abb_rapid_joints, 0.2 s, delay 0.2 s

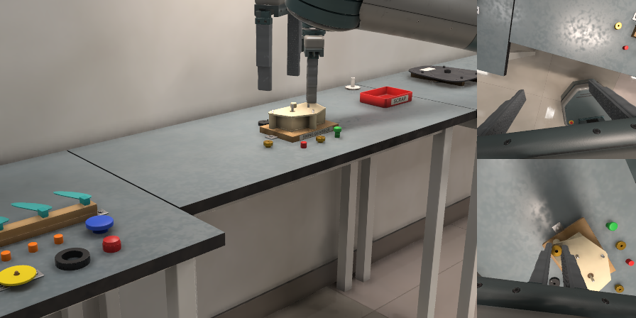R joints 93 36 -94 90 -88 88 -149, 662 -208 73, 0 0 -100, -40 92 0, 20. L joints 107 47 -88 107 105 -100 62, 559 259 230, 0 0 -100, 0 -100 0, 128. Torso joints 554. Camera 91 1384 491, 42 -85 -33, -90 -44 -1
T_ROB_R: MoveAbsJ [92.6,35.9,-93.6,90.4,-88.0,87.7,-149.2], vmax, fine, tool0;
T_ROB_R: g_MoveTo 19.6;
T_ROB_L: MoveAbsJ [106.7,47.4,-87.7,107.4,105.2,-100.4,61.6], vmax, fine, tool0;
T_ROB_L: g_MoveTo 128.0;
Set_torso [554.5];

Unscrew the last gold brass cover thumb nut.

T_ROB_R: MoveAbsJ [92.6,35.9,-93.5,90.6,-88.2,87.7,-119.4], vmax, fine, tool0;
T_ROB_R: g_MoveTo 29.6;
T_ROB_L: MoveAbsJ [106.7,47.5,-87.7,107.5,105.2,-100.4,61.7], vmax, fine, tool0;
